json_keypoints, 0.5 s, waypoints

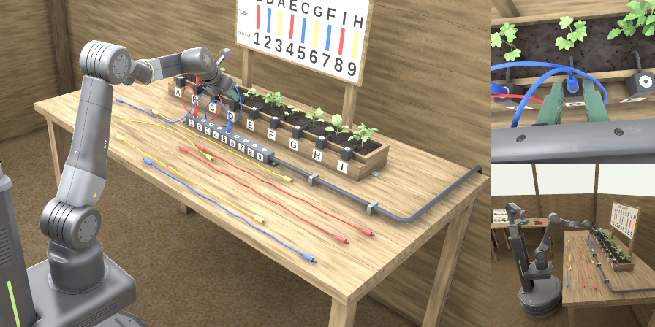R 754 102 106, 69 1 -72, 1 -100 0, 24. Base. Camera -504 -1163 866, 63 59 -50, 70 -71 4
{"arm": {"points": [670.6, 100.7, 192.3, 753.3, 124.0, 105.6, 753.8, 79.6, 105.5]}, "base": [0.0, 0.0, 0.000]}

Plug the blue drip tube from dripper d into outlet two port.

{"arm": {"points": [657.1, 100.9, 205.1, 740.5, 123.7, 119.1, 740.6, 79.4, 118.8]}, "base": [0.0, -0.1, 0.000]}
